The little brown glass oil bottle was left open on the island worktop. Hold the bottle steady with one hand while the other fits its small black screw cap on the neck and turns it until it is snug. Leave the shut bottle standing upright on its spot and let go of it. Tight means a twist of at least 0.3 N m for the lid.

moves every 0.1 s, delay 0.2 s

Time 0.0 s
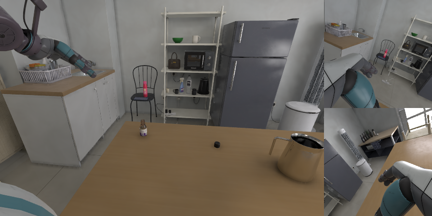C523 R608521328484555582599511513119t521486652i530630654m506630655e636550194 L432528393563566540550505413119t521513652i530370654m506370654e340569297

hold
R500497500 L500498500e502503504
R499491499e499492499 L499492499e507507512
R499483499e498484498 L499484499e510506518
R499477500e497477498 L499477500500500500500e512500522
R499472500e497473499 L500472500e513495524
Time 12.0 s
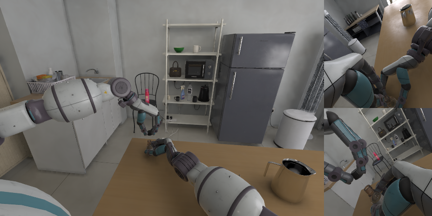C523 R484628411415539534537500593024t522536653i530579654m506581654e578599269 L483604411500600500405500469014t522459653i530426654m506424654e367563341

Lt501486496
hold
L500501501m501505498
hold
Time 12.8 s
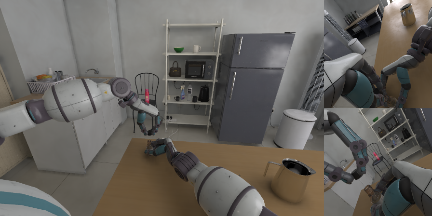C523 R484628411415539534537500593024t522536653i530579654m506581654e578599269 L483604411500600500405500469013t522459653i530426654m506424654e367563342

L498515495
L499515498
L500514500
L500513501
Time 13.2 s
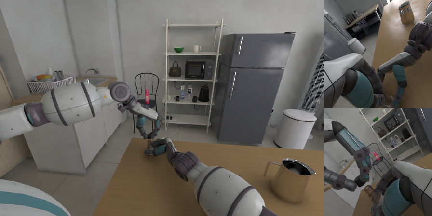C523 R485628411415539534537500593024t522536653i530579654m506581654e578599269 L483609409500600500405500469013t522459653i530426654m506424654e366564340

L500509501
L500506500
L500504500
hold
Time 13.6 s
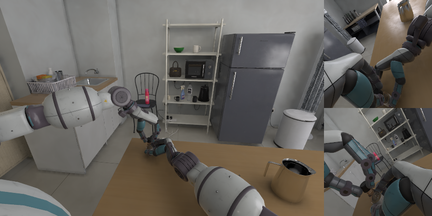C523 R484628411415539534537500593024t522536653i530579654m506581654e578599269 L483613409500600500405500469013t522459653i530426654m506424654e366565340

hold
hold
L500503500
L500506500500502500500
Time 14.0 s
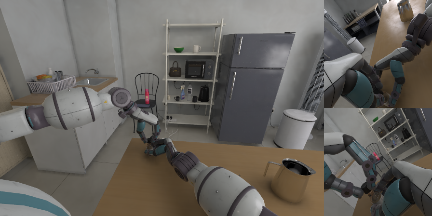C523 R484628411415539534537500593024t522536653i530579654m506581654e578599269 L483614409500600500405500469013t522459653i530426654m506424654e366565340

L500505500500516500500
Rt501530490m500488496 L499503500500530500500
L498503502500539500500
R500502501 L498503502499544501500
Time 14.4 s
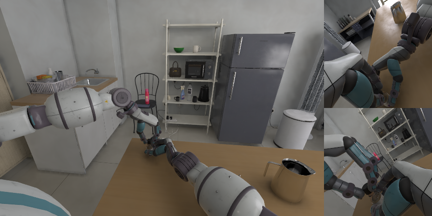C523 R485628411415539534537500593024t522535653i530578654m506581654e578600269 L483615409500600501401500490013t522459653i530426654m506424654e368564342

L498503502499548501500
L499503502499551501500
L499503502499553501500
L500502502499554502500
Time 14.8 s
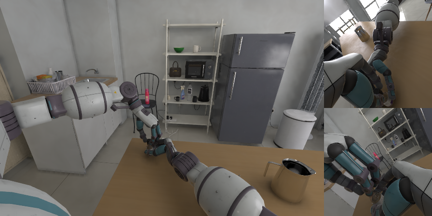C523 R484628411415539534537500593024t522535653i530578654m506581654e578600269 L482615409501600501411500546013t522459653i530427654m506424654e376559350

L500502502500554502500e550471531
L500502502500554502500
L500503502500554502500e545482522
L501502503500554502500
